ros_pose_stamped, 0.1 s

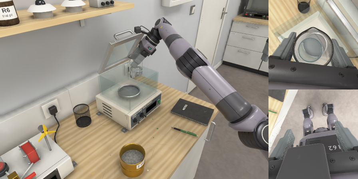R 340 28 395, 0 0 -100, 0 -100 0, 94. L 512 604 324, 1 63 -77, 100 0 1, 73. Camera -318 659 708, 83 -6 -55, -7 -100 -1
right_pose: {position: {x: 0.3403, y: 0.0277, z: 0.3952}, orientation: {x: -1.000, y: 0.000, z: 0.000, w: 0.000}}
right_gripper: {position: 0.0940}
left_pose: {position: {x: 0.5117, y: 0.6041, z: 0.3237}, orientation: {x: -0.665, y: -0.666, z: -0.241, w: 0.236}}
left_gripper: {position: 0.0733}

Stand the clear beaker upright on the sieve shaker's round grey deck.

right_pose: {position: {x: 0.3402, y: 0.0277, z: 0.3952}, orientation: {x: -1.000, y: 0.000, z: 0.000, w: 0.000}}
left_pose: {position: {x: 0.5108, y: 0.6047, z: 0.2973}, orientation: {x: -0.665, y: -0.666, z: -0.241, w: 0.236}}
left_gripper: {position: 0.0658}
